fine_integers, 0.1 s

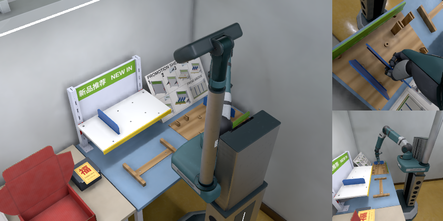R 420 -385 82, 12 -59 -80, -15 78 -61, 0, tips 19 60 114, 22 63 90, 5 64 94. Base. Camera -626 809 1466, 58 -45 -68, -62 -79 0
42000,-38498,8165,-2735,29042,-9801,0,1897,5964,11395,2239,6253,9002,469,6432,9396,0,0,0

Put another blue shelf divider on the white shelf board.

42007,-38506,8877,-2731,29062,-9773,0,2004,6701,10859,2232,6193,9084,471,6370,9468,4,0,-4
